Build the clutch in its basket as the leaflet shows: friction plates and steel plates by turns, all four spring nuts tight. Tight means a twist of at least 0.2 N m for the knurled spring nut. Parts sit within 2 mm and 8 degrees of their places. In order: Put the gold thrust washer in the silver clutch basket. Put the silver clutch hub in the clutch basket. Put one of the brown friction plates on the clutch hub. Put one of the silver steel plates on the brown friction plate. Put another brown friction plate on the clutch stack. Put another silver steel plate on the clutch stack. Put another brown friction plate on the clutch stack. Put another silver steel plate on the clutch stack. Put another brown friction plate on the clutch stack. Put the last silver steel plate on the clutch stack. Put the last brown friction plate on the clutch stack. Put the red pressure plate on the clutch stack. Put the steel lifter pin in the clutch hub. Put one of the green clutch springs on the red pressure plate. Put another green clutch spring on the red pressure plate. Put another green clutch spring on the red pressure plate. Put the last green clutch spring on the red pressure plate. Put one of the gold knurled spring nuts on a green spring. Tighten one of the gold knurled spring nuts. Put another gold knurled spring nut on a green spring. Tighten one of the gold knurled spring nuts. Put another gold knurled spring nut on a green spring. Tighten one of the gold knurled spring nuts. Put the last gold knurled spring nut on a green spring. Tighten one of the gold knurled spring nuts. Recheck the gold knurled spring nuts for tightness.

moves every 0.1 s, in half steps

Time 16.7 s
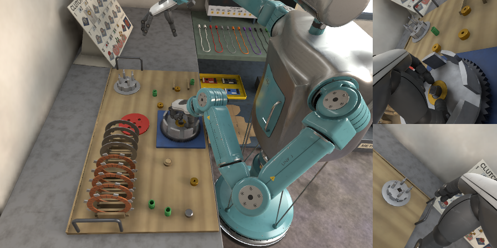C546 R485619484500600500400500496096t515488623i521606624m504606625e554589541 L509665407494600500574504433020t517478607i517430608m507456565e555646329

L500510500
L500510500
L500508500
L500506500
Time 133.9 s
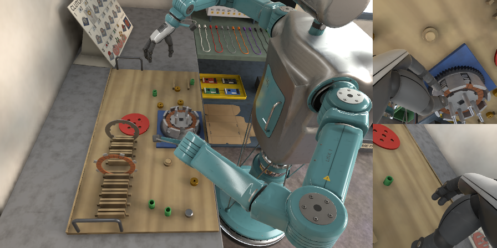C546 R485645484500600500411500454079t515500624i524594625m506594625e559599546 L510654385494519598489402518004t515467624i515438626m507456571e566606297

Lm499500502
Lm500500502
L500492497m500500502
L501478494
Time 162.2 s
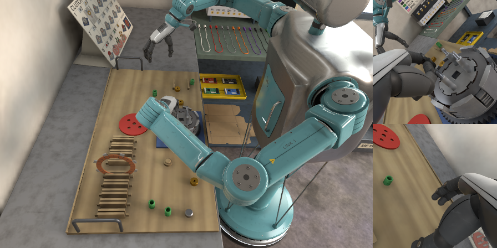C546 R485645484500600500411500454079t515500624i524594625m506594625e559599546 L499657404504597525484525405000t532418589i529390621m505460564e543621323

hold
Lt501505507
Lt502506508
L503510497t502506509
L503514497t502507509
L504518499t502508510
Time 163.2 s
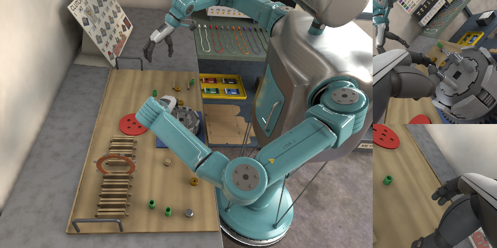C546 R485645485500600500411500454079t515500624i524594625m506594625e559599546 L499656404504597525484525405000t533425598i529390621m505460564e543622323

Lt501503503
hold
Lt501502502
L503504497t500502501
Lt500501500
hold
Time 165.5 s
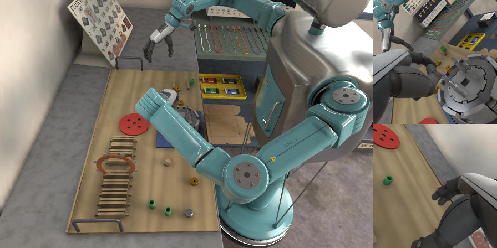C546 R485645484500600500411500454079t515500624i524594625m506594625e559599546 L498649404504597524484525404000t533422594i529390621m505460564e542619323

L500500500
hold
L500498500
L500486500
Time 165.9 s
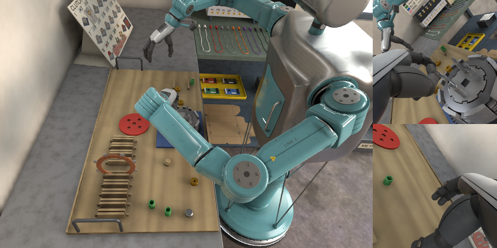C546 R485645484500600500411500454079t515500624i524594625m506594625e559599546 L499649404504597524484524404000t533422594i529390621m505460564e542618323

L500472500
L500466500
L500468500
L501480502
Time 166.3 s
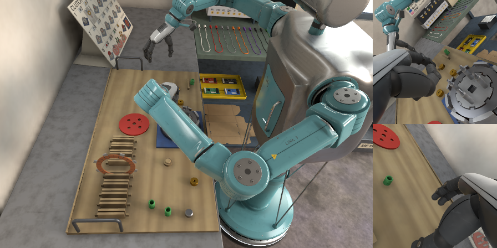C546 R485645484500600500411500454079t515500624i524594625m506594625e559599546 L499642404504597524484524404000t533422594i529390621m505460564e541616323

hold
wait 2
Lt500501502
Lt499515515i496501501m500499501
Lt493544530i491502502m501499505
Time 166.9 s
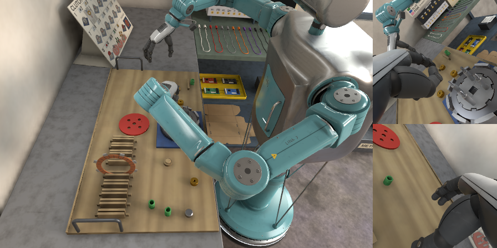C546 R485645484500600500411500454079t515500624i524594625m506594625e559599546 L499642404504597524484524404000t532430603i526390622m505459565e541615323

Lt488571528i490504502m501498507
Lt487568515i492504502m501499506
Lt488551500i495503501m500498505
Lm500498504
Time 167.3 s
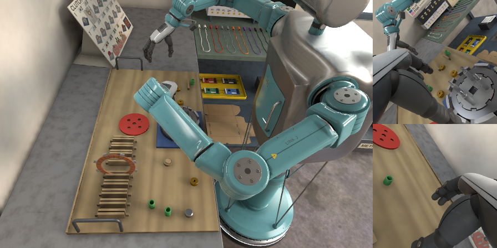C546 R485645484500600500411500454079t515500624i524594625m506594625e559599546 L499642404504597524484524404064t518505625i516394624m506458572e541615323

hold
hold
hold
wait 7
L497498497500496500500t500493501i500508501
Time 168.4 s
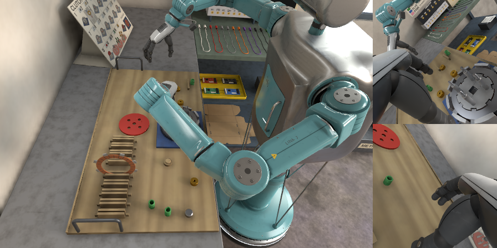C546 R485645484500600500411500454079t515500624i524594625m506594625e559599546 L499642404504597524484524404071t516512623i516395624m506456574e541615323

L495494494502488499500t500488501i500514501
L494490487506478498500t500485501i500516501
L493490482507470497500t500488500i500514500e522494464
L491488479506466495500t499488500i499514500
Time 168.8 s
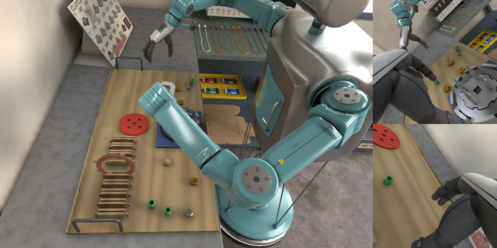C546 R485645484500600500411500454079t515500624i524594625m506594625e559599546 L497640401502596528502528404045t516495624i516415625m506456574e544615318

L491486479506464495500t499487500i499513500
L491486479506464495500t500487500i500513500
L491488479508464494500t500489500i500512500
L491488479509462495500t500491500i500512500
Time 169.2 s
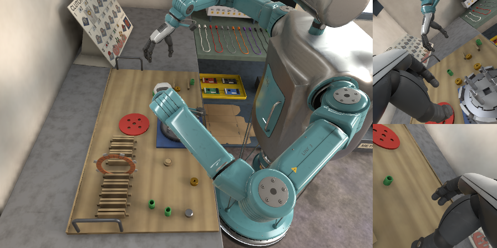C546 R485645484500600500411500454079t515500624i524594625m506594625e559599546 L495637397497594533529532410022t515481624i515431625m506456574e550614311

L491488479507462497500t500491500i500510500
L491488479506464495500t500490500i500505500
L491490479508464494500t500495500i500501500
L491496479507462497500t501497499i501506499m500500499
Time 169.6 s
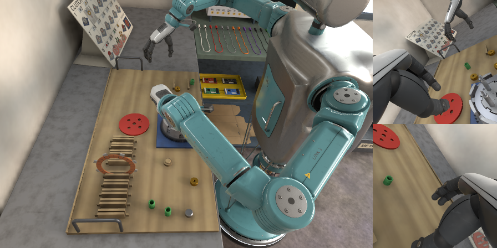C546 R485645485500600500411500454079t515500624i524594625m506594625e559599546 L493635392491593536554535423010t515472625i515437625m506456574e556612305

L491498479507462497500t500499500i500502500m499500500
L492498481508464494500t500499500i500501500m499500500
L491500482508464494500t500495499i500502499m500500499
L489502480506462495500t500498500i500499500m501500500
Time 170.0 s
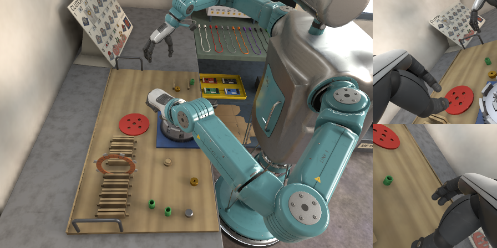C546 R485645484500600500411500454079t515500624i524594625m506594625e559599546 L490635388484591537573536443005t515469624i516441625m506456574e560611301

L491500479506462495500t500499500i500501500
L491500479508462494500t500496499i500503499m500500499e511500491
L491500482509462495500t500492498i501508498m500500497
L491500482507462497500t500501500i500498500m500500501
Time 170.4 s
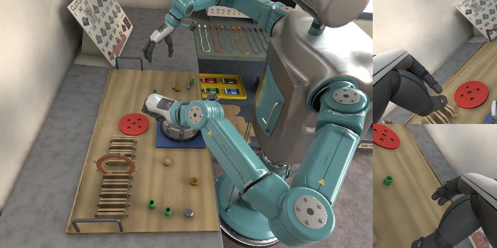C546 R485645484500600500411500454079t515500624i524594625m506594625e559599546 L488635384478590537586536464000t515465623i516444624m506456573e562611299

L491500479506462495500t500499500i500500501m500500501
L492500481506464495500t500503502i499494502m500500502
L492500483506466495500t500501501
L494502489505478496500
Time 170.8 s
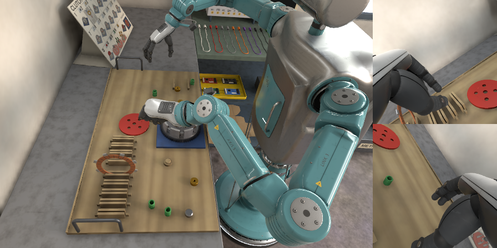C546 R485645484500600500411500454079t515500624i524594625m506594625e559599546 L486635380471589535594534493003t515467624i516440625m507456574e562614300

L497500497
hold
hold
L497500493502484499500
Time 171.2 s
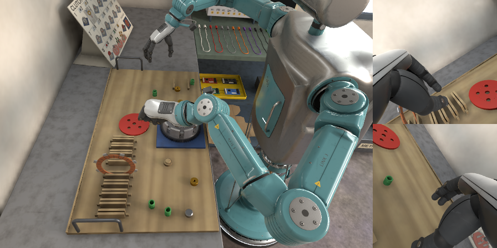C546 R485645484500600500411500454079t515500624i524594625m506594625e559599546 L486634379470589534594533495004t515467624i516440626m507456574e562614300

L492500483505468496500
L491502482508464494500
L491502482508464494500
L489500480506462495500
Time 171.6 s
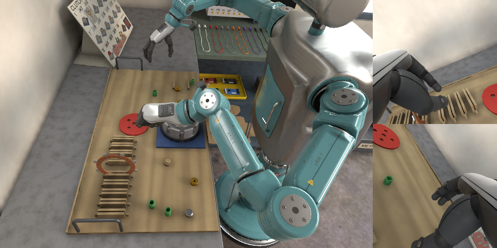C546 R485645484500600500411500454079t515500624i524594625m506594625e559599546 L484635375465589530593529523004t515467624i516440626m507456574e559616303

L491500482506462495500e478502520
L491500482506462495500e476500522
L489500480506462495500e475502523
L488500482506462495500
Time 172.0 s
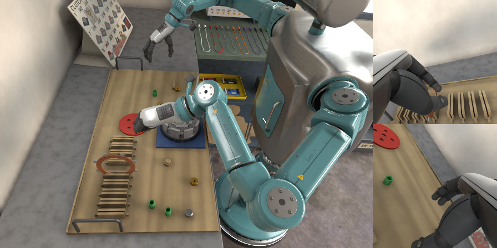C546 R485645484500600500411500454079t515500624i524594625m506594625e559599546 L482635371461589525585524546004t515467624i516440626m507456574e554617307

L489500483506464495500
L491500482506464495500
L491500482506462495500
L491500482506462495500
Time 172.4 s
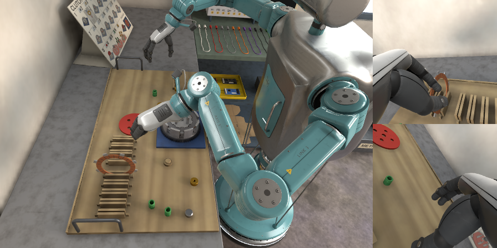C546 R485645484500600500411500454079t515500624i524594625m506594625e559599546 L479635367458589518568518571004t515467624i516440626m507456574e549618313

L489500483506464495500
L489500483506464495500
L488500482506462495500e477494529
L488500482506462495500e477484526
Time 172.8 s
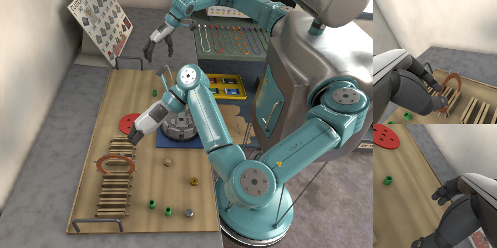C546 R485645484500600500411500454079t515500624i524594625m506594625e559599546 L476635362457590511546511588004t515467624i516440626m507456574e544618319

L489500483506464495500e478456515
L491500482506464495500e479434509
L489498480506462495500e482428509
L489498480508462494500e483438517
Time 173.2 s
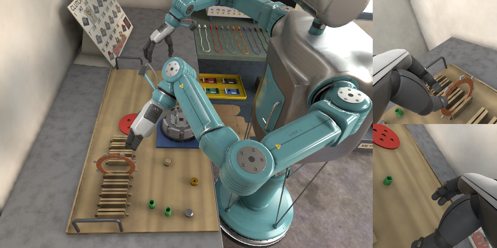C546 R485645484500600500411500454079t515500624i524594625m506594625e559599546 L475635359458591504524506597004t515467624i516440626m507456574e540606322

L488500482508464494500e485450520
L487506484506468495500e486470521
L487514487505474496500e489486519
L487520490503482497500e493496513
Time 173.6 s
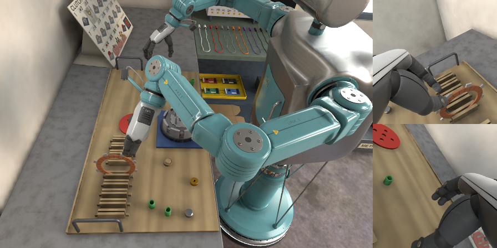C546 R485645484500600500411500454079t515500624i524594625m506594625e559599546 L472637355462592499498501600004t515467624i516440626m507456574e537599326

L489518496502490499500e494498512
hold
L499504498
hold
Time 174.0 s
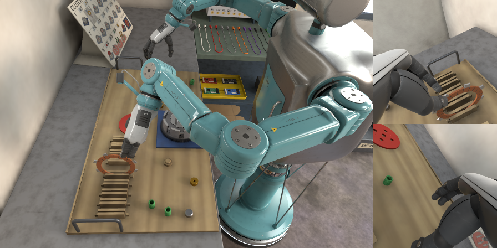C546 R485645485500600500411500454079t515500624i524594625m506594625e559599546 L471639354462592498495500600004t515467624i516440626m507456574e536599328

hold
L498506501
L496512501501500502500
L493520501
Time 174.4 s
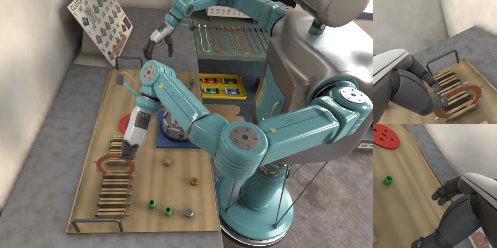C546 R485645484500600500411500454079t515500624i524594625m506594625e559599546 L470640354461592498495500600004t515467624i516440626m507456574e536600328

L492526499
L492522499
L494514499
L497506500
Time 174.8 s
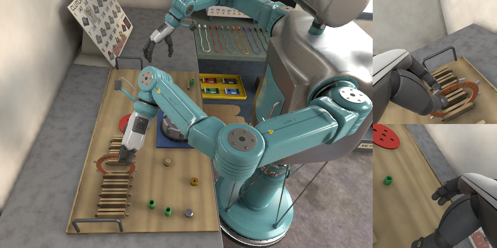C546 R485645484500600500411500454079t515500624i524594625m506594625e559599546 L468644354461592498495500600004t515467624i516440626m507456574e536602329

hold
hold
Lt500497500i500503500
Lt500495500i501505500
Lt500495500i501506500
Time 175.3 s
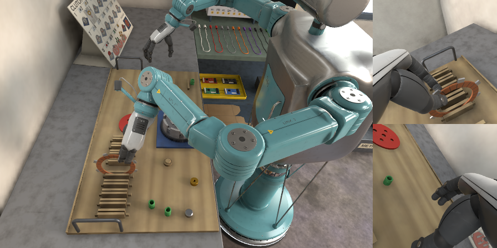C546 R485645484500600500411500454079t515500624i524594625m506594625e559599546 L468645354461592498495500600000t515463624i516443626m507456574e536602329

Lt500495500i501506500
Lt500495500i501506500
Lt500498500i500503500
L500502500t500496498i500505498m500500499
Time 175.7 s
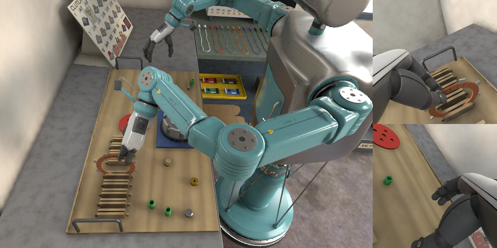C546 R485645484500600500411500454079t515500624i524594625m506594625e559599546 L468644354461592498495500600000t515461625i516446626m507456574e536602329

L500502500t501492497i501508497m500500497
Lt501490496i502510496
Lm500500497
Lt501490496i502510496m500500497
Lt501490497m500500497
Lm500500497
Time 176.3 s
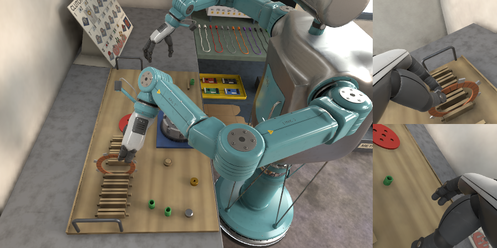C546 R485645484500600500411500454079t515500624i524594625m506594625e559599546 L468645354461592498495500600000t516460624i517447626m507456569e536602329

L500498500
L500488500m500500497
L500476500
L504454499m500500497e502468496
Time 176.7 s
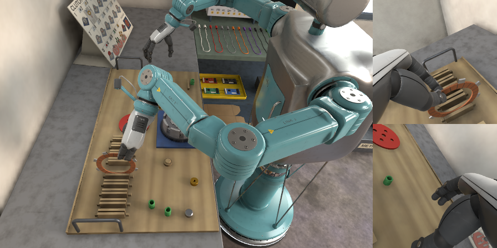C546 R485645484500600500411500454079t515500624i524594625m506594625e559599546 L468643354461592498495500600000t516460624i517447626m507456566e536601329

L510434500e503442495
L521416501e510424490
L531408503m500499498e517412489
L537410504503500497500e526408487
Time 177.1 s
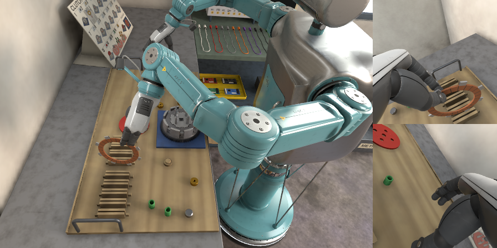C546 R485645484500600500411500454079t515500624i524594625m506594625e559599546 L472626354461592498495500600000t515460624i517447626m507456564e538586327

Re500498500 L538420506507502497500e528414490
L537446511515502496500e530436486
L533472519523504494500e526458484
L530494525531504491500e522478480
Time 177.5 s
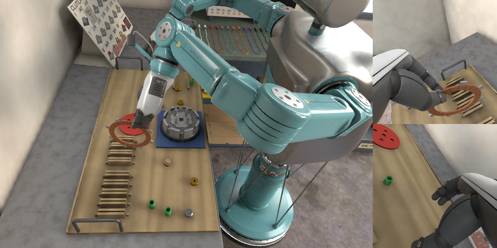C546 R485645484500600500411500454079t515500624i524594625m506594625e559599546 L480614357463593506497492600000t515460624i517447626m507455563e544572324

L528506529535504490500e518492478
L527512530535504490500e516508472
L527514530537506491500e513516472
L527516530538506490500
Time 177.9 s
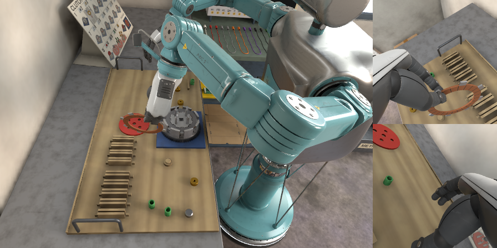C546 R485645484500600500411500454079t515500624i524594625m506594625e559599546 L487615365470589534499464593000t515460624i517447626m507455563e547573318

L529516530538506490500
L528514531537504491500
L528516531537504491500
L527518530537506491500
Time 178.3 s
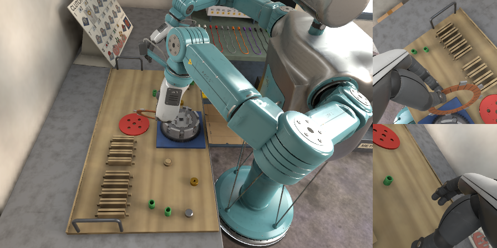C546 R485645484500600500411500454079t515500624i524594625m506594625e559599546 L492618372477580555499443582000t515460624i517447626m507455563e550578312

L527520530537506488500
L529524533537506488500
L530528535537504491500
L532534536537504491500
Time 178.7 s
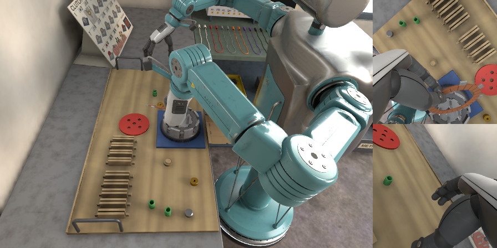C546 R485645485500600500411500454079t515500624i524594625m506594625e559599546 L499623381485561578496421561000t515460624i517447626m507455563e553586306

L532538536537506491500
L532540536537506491500e519536479
L532542536537504491500
L529546533535504492500t503490497
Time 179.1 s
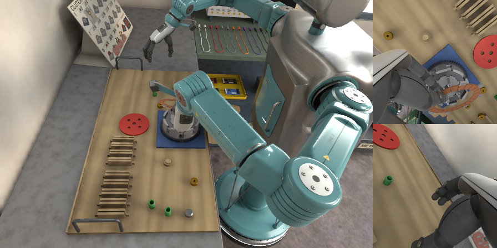C546 R485645484500600500411500454079t515500624i524594625m506594625e559599546 L506631389491539592492408538000t515460624i517447626m507455563e557594302

L523550525531504493500
L514552517523504494500
L506554508517502496500
L503544503510502497500
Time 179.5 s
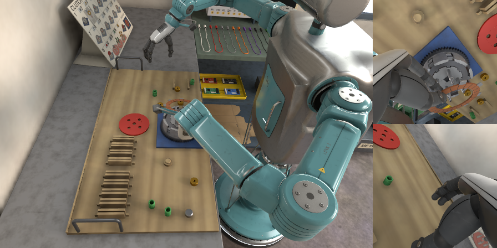C546 R485645484500600500411500454079t515500624i524594625m506594625e559599546 L510641394495522598489403521000t516460624i517447626m507455563e560604300

L502530499506502498500
L500514500
hold
hold
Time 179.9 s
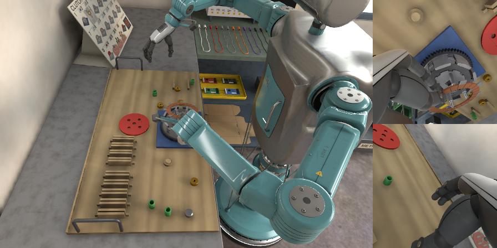C546 R485645484500600500411500454079t515500624i524594625m506594625e559599546 L510645394496519598489402518000t516460624i517447626m507455563e561606300

L500506500501498502500
L500512500504498499500
L500520500507500499500
L498524501508500501500
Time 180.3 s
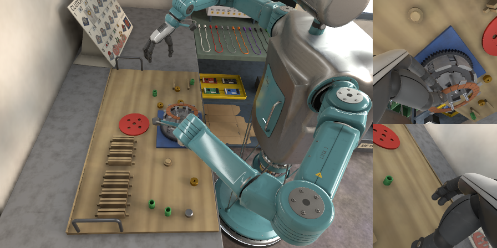C546 R485645484500600500411500454079t515500624i524594625m506594625e559599546 L510647394495516599488402516000t516460624i517447626m507455563e561608300

L500526500510498500500
L500522500509498498500
L500516500
L498510501503500500500
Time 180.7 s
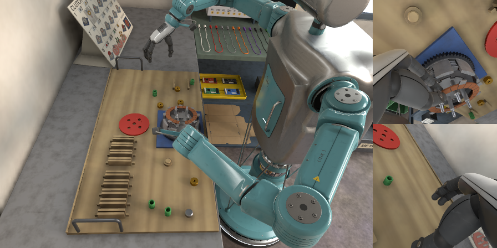C546 R485645484500600500411500454079t515500624i524594625m506594625e559599546 L510652394495511599488401510000t516460624i517447626m507455563e562611299

L500512500
L500516500
L500514500
L500512500
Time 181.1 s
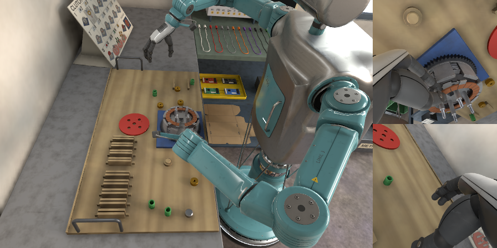C546 R485645484500600500411500454079t515500624i524594625m506594625e559599546 L510654394495510599488401509000t516460624i517447625m507455563e562612300

hold
hold
hold
Lt501495498i500505498
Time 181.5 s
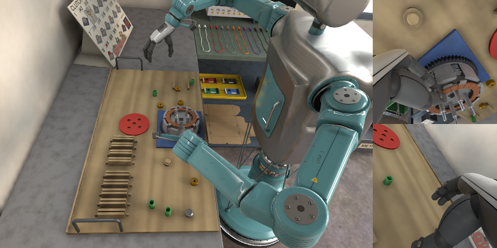C546 R485645484500600500411500454079t515500624i524594625m506594625e559599546 L510655394495510599488401509000t516460624i517447625m507455563e562613300

Lt500501500i500501500
Li500499500
Lt500501500i500498500
Lt500502500i500498500
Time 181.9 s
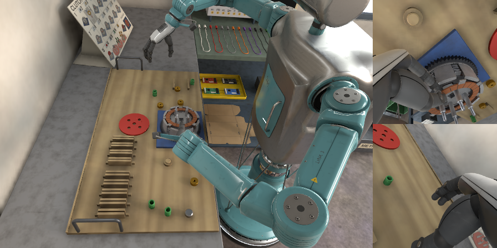C546 R485645484500600500411500454079t515500624i524594625m506594625e559599546 L510655394495510599488401509000t515462625i517445626m507455562e562613300

Lt500503500i500497500
Lt500504500i499494500m500501504
Lt500502500i499493500
Lt500501500m500501508
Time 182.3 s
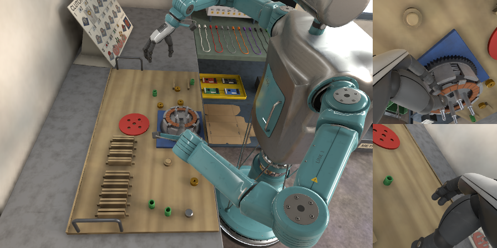C546 R485645484500600500411500454079t515500624i524594625m506594625e559599546 L510655394494510599488401509001t515466625i517444624m507456566e562613300

Li499492501m500500505
L501502482t500501500i498491501m500499504
L501496448i498491501m500500502
L502494442i498493501m500500502
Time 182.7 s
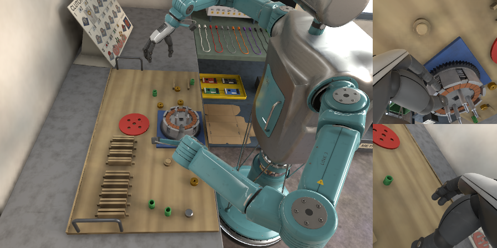C546 R485645484500600500411500454079t515500624i524594625m506594625e559599546 L510654387494510599488401509005t515466625i515436625m507456572e565612298

L501494469i500500501m499500502
Li500503500
L500500500i501505500m500500502
hold
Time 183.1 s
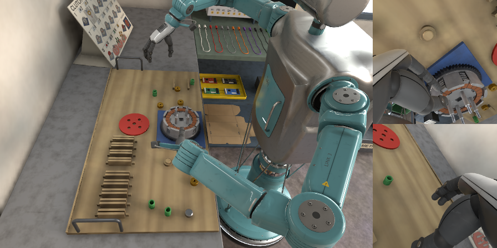C546 R485645485500600500411500454079t515500624i524594625m506594625e559599546 L510654385495510599488401509004t515467625i516438626m506456574e567611296

hold
Rt505502501i500503499m500501501
Rt532521500i501515496m500511501
Rt553548487i502528490m500530497
